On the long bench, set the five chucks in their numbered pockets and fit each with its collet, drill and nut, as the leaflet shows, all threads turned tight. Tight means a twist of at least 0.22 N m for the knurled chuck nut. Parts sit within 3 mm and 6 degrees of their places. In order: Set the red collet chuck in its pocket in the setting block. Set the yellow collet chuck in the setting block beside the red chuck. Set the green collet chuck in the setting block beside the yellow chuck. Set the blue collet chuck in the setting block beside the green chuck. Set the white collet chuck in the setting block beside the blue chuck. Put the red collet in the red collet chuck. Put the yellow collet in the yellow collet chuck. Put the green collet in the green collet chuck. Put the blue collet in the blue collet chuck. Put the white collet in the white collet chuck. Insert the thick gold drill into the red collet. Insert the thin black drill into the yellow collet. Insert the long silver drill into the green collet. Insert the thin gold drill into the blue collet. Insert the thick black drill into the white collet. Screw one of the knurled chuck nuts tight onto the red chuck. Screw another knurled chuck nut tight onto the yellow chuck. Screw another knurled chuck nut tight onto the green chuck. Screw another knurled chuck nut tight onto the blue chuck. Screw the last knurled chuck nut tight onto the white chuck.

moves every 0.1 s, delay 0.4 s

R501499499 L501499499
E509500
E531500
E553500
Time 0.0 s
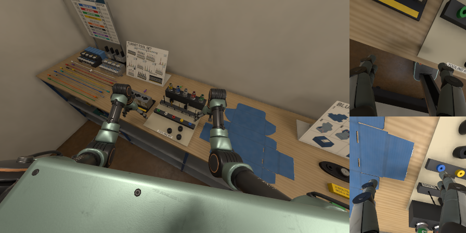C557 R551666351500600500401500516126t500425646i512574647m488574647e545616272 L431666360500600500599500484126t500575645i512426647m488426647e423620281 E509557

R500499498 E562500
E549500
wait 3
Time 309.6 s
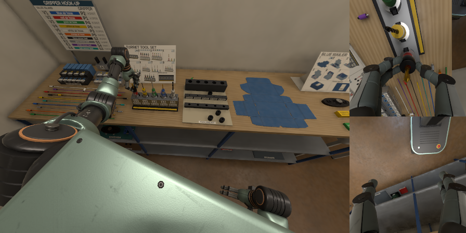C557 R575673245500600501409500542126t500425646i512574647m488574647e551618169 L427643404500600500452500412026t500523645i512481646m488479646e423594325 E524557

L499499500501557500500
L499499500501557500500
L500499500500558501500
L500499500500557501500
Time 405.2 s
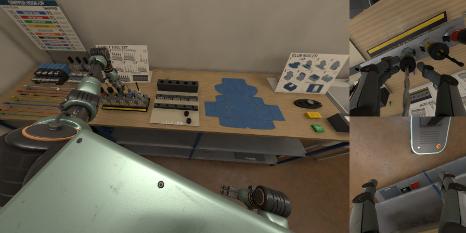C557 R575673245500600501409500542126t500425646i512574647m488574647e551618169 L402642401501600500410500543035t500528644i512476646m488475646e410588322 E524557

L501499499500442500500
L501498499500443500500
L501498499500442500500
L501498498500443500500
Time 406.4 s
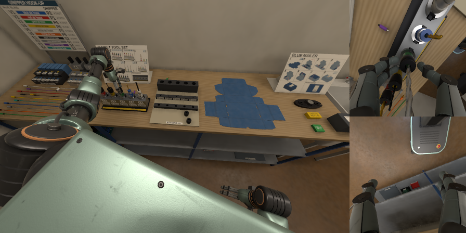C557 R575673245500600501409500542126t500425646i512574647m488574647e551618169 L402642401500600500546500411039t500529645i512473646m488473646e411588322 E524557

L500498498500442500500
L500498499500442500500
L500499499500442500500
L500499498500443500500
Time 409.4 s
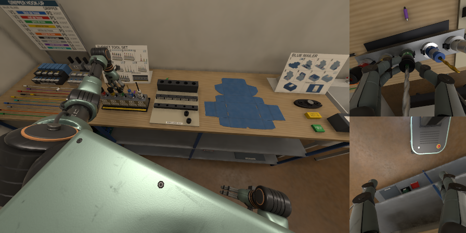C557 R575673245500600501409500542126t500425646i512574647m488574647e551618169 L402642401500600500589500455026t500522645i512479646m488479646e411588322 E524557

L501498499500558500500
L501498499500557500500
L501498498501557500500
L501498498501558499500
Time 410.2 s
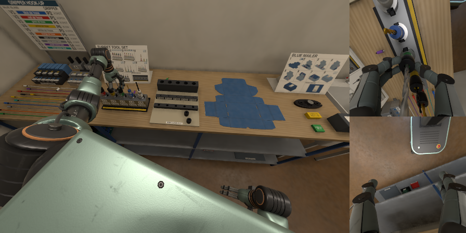C557 R575673245500600501409500542126t500425646i512574647m488574647e551618169 L402642401500600500447500415026t500522645i512479646m488479646e411589322 E524557

L501498499501558500500
L501498498501557500500
L501498498500558500500
L501498498500557500500
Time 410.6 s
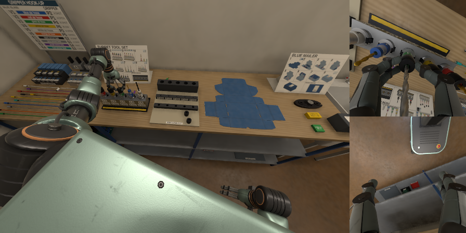C557 R576673245500600501409500542126t500425646i512574647m488574647e551618169 L402642401500600500401500483026t500522645i512479646m488479646e411588322 E524557

L501498499500559500500
L500498498500554500500
L501498498500535500500
hold
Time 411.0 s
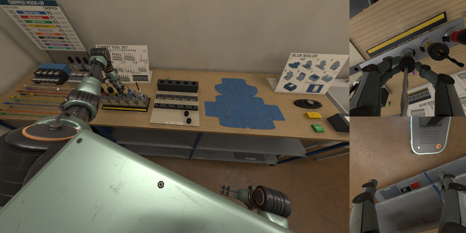C557 R576673245500600501409500542126t500425646i512574647m488574647e551618169 L402643401500600500421500561026t500522645i512479646m488479646e411589322 E524557

hold
hold
Lt500488496i500510497m500510497
Lt500499500i500501500m500501500
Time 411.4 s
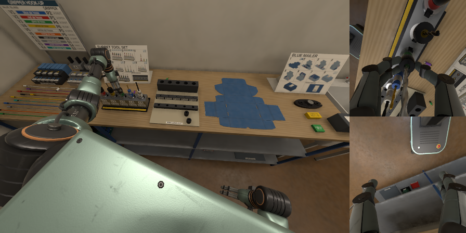C557 R576673245500600501409500542126t500425646i512574647m488574647e551618169 L402643401500600500471500596026t500522645i512479646m488479646e411588322 E524557

Lt500501500i500499500m500499500
L501498498500496500500t500502500i500497500m500497500
L501498498500477500500t500502500i500496500m500496500
L501498498500456500500i500497500m500497500
L500499498500445500500t500501499
L500499498500443500500
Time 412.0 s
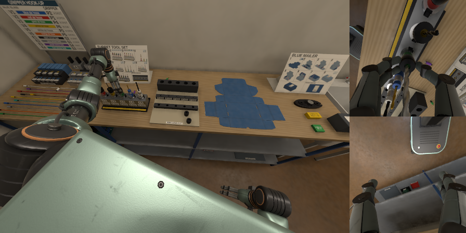C557 R576673245500600501409500542126t500425646i512574647m488574647e551618169 L402642401500600500471500596029t500525645i512478646m488478646e411588322 E524557

L500498498500443500500
L501498499500442500500i500499500
L501498499500443500500t500500501m500499500
L502498499500443500500t500501501i500498500
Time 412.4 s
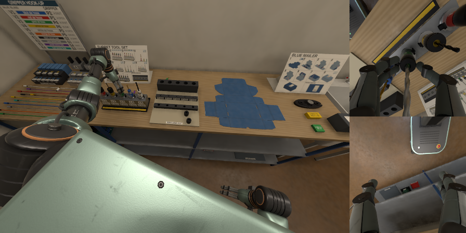C557 R575673245500600501409500542126t500425646i512574647m488574647e551618169 L402642401500600500427500568035t500527645i512475646m488474646e411588322 E524557

L501498498500442500500
L501499498500443500500
L501498499500443500500
L501498499500443500500
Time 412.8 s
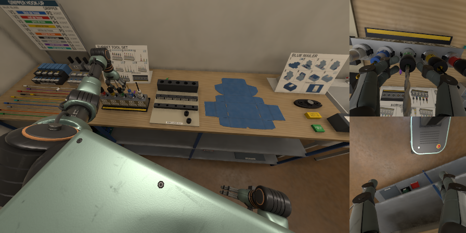C557 R575673245500600501409500542126t500425646i512574647m488574647e551618169 L402642401501600500400501493036t500527645i512474646m488474646e411588322 E524557

L501498499500442500500
L500499499500443500500
L500498499500443500500
L501498499500443500500
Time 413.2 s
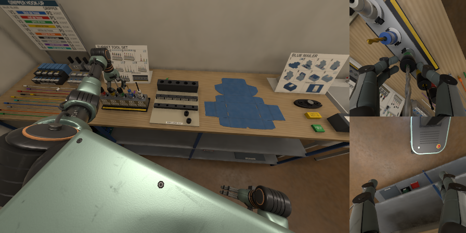C557 R575673245500600501409500542126t500425646i512574647m488574647e551618169 L402642401500600500438500422038t500528645i512473646m488473646e411589322 E524557

L501498499500443500500
L500499499500443500500
L500498499500442500500
L500498499500443500500
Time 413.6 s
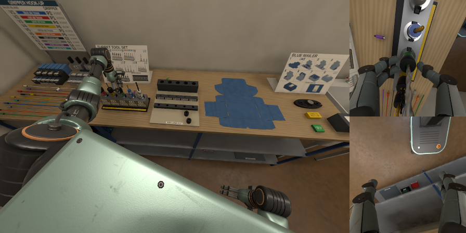C557 R575673245500600501409500542126t500425646i512574647m488574647e551618169 L402642401500600500517500401038t500528645i512473646m488473646e411588322 E524557

L500498498500443500500
L500499498500443500500
L500499498500442500500
L500498499500442500500
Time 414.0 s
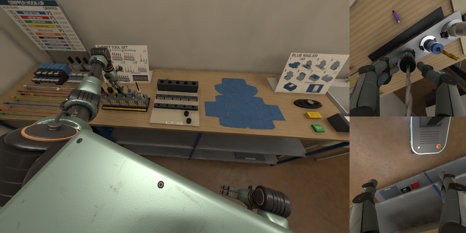C557 R575673245500600501409500542126t500425646i512574647m488574647e551618169 L402642401500600500584500446038t500528645i512473646m488473646e411588322 E524557

L500498498500443500500
L500498498500446500500
L500499498500466500500
L501498499500487500500
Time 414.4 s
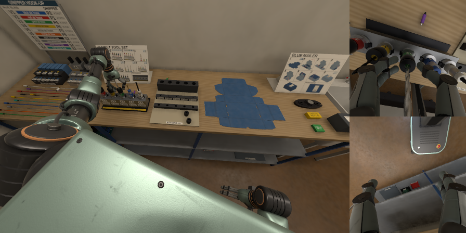C557 R575673245500600501409500542126t500425646i512574647m488574647e551618169 L402642401500600500597500526038t500528645i512473646m488473646e411588322 E524557

L501498499
hold
Lt500496500i500503500m500503500
Lt500495500i500504500m500504500
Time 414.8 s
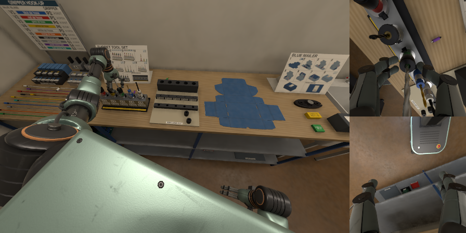C557 R575673245500600501409500542126t500425646i512574647m488574647e551618169 L402642401501600500557500582038t500528645i512473646m488473646e411588322 E524557

Lt500495500i500504500
Lt500498500i500504500m500504500
Lt500501500i500504501m500499501
Li500504500m500499500
Lt500490497i500505498m500506498
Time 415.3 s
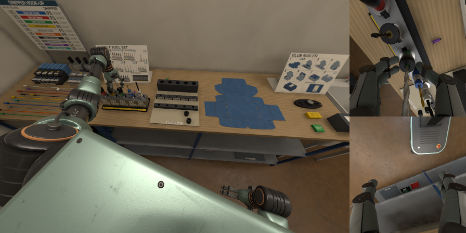C557 R575673245500600501409500542126t500425646i512574647m488574647e551618169 L402642401501600500555500583033t500525645i512475646m488475646e411588322 E524557

Lt500481493i500510496m500513496
L501499498500504500500t500487496i500507498m500508498
L501498498500523500500t500486495i500509497m500510497
L501498498500544500500t500484495i500511497m500512497
L501499498501555500500t500482494i500512496m500513497
L501499498501558500500m500513496
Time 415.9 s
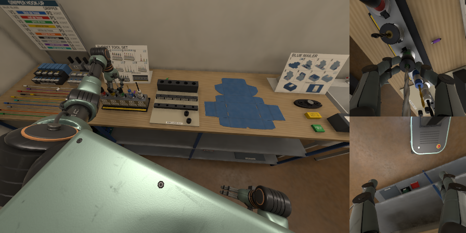C557 R575673245500600501409500542126t500425646i512574647m488574647e551618169 L402642401501600500555500583028t500523645i512479646m488477646e411588322 E524557

L500499498500557500500t500480492i500515495m500515495
L500499498500557500500t500478491i500517494m500517494
L500499498501558500500t500483494i500512496m500513496
L500499499501558500500
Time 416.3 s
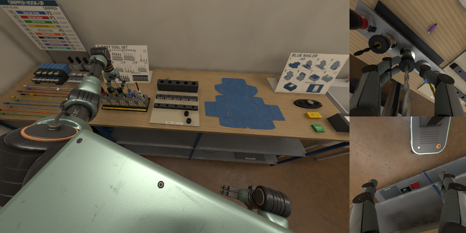C557 R575673245500600501409500542126t500425646i512574647m488574647e551618169 L402642401501600500590500544027t500522645i512479646m488477646e411588322 E524557

L500498499500558500500t500480492i500514495m500515495
L500499499500557500500t500477490i500516494m500517494
L500499499501558500500t500475489i500518493m500519493
L500499499501558500500m500519494
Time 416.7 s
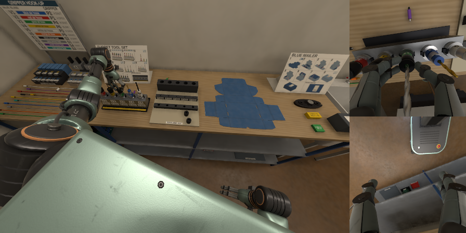C557 R575673245500600501409500542126t500425646i512574647m488574647e551618169 L402642401501600500593499464027t500522645i512479646m488478646e411588322 E524557

L500498499501558500500
L500498499501557500500
L500499500501558500500
L500499500500557500500
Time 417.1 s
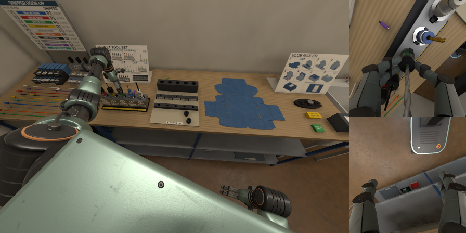C557 R575673246500600501409500542126t500425646i512574647m488574647e551618169 L402642401500600500536499407026t500522645i512479646m488478646e411588322 E524557

L501498500500558500500
L501499500501558500500
L501499500501557500500
L501498499500558500500
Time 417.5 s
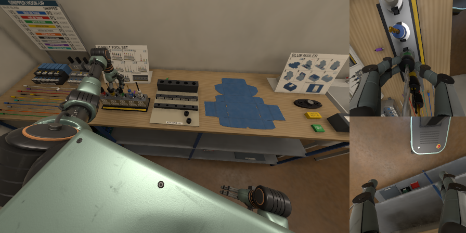C557 R575673246500600501409500542126t500425646i512574647m488574647e551618169 L402642401500600500456500410026t500522645i512479646m488478646e411589322 E524557

L501499499500557500500
L501499499500558499500
L501498499500558499500
L502498499500558500500
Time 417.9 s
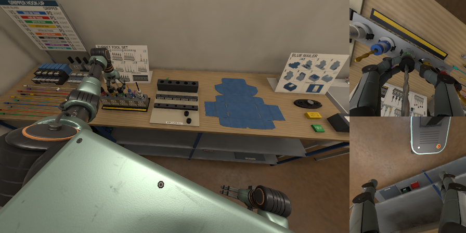C557 R576673246500600501409500542126t500425646i512574647m488574647e551618170 L402642401500600500404500473026t500522645i512479646m488478646e411589322 E524557

L502499499501558500500
L502499499501554500500
L501498498500534500500
L502499498500514500500
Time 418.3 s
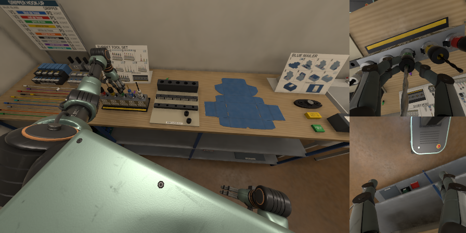C557 R576673246500600501409500542126t500425646i512574647m488574647e551618169 L402642401500600500414501552026t500522645i512479646m488478646e411588322 E524557

hold
hold
L501499498
Lt500486495i500510497m500511497
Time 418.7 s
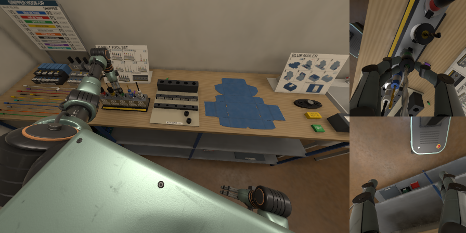C557 R576673245500600501409500542126t500425646i512574647m488574647e551618169 L402642401500600500469500595026t500522645i512479646m488478646e411588322 E524557

Lt500499500i500501500m500501500
L501498498500499500500t500501500i500499500m500499500
Lt500502500i500497500m500497500
L501499498500489500500t500502500i500496500m500496500
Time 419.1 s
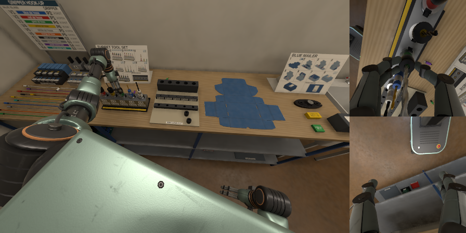C557 R576673245500600501409500542126t500425646i512574647m488574647e551618169 L402642401500600500471500596026t500522645i512479646m488478646e411588322 E524557

L501499498500468500500
L501499498500451500500t500502500m500499500
L501498498500445500500
L501498498500443500500
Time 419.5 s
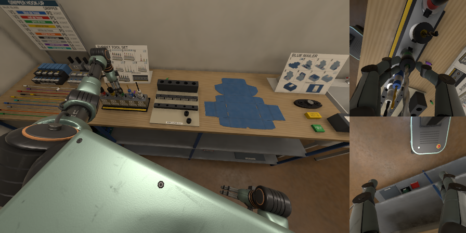C557 R576673245500600501409500542126t500425646i512574647m488574647e551618169 L402642401500600500471500596031t500525645i512477646m488476646e411588322 E524557

L500498498500442500500
L500499499500441500500i500499500m500499500
L501499499500442500500
L502498499500444500500t500501500i500499500
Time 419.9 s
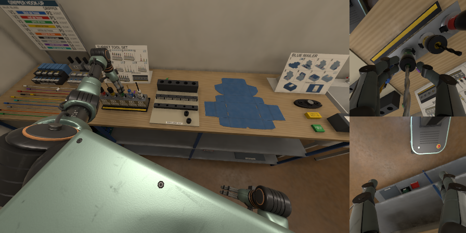C557 R575673245500600501409500542126t500425646i512574647m488574647e551618169 L402642401500600500422500563036t500527645i512474646m488473646e410589321 E524557

L501498498500443500500i500499500
L501498498500442499500
L501498499500442499500
L500498499500444500500
